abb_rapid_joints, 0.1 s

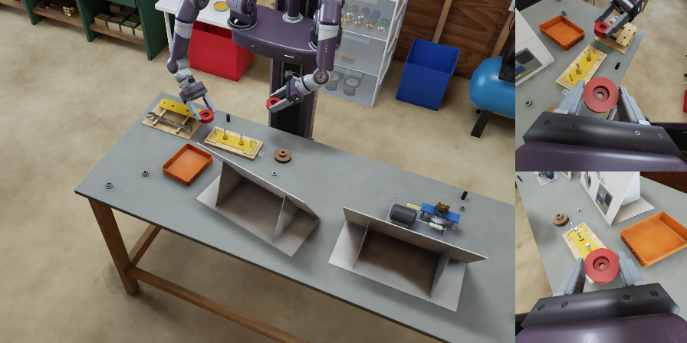R joints 15 36 40 82 -94 -53 -154, 522 -129 116, 37 72 -58, 89 -46 0, 58. L joints 17 -5 70 89 -105 -53 -148, 409 114 177, 29 -72 -63, -93 -37 0, 59. Torso joints 782. Base. Camera 1755 644 1452, -60 -26 -76, -41 91 1
T_ROB_R: MoveAbsJ [15.2,36.4,40.0,82.1,-93.7,-52.8,-153.7], vmax, fine, tool0;
T_ROB_R: g_MoveTo 58.1;
T_ROB_L: MoveAbsJ [17.1,-4.5,69.7,89.5,-104.9,-53.4,-148.5], vmax, fine, tool0;
T_ROB_L: g_MoveTo 58.6;
Set_torso [782.3];
Set_base [0.0,0.0,0.0];

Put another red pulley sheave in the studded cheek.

T_ROB_R: MoveAbsJ [15.2,36.3,40.0,82.2,-93.7,-52.8,-153.8], vmax, fine, tool0;
T_ROB_R: g_MoveTo 48.3;
T_ROB_L: MoveAbsJ [16.5,-3.4,69.7,88.3,-104.4,-53.1,-148.4], vmax, fine, tool0;
T_ROB_L: g_MoveTo 48.7;
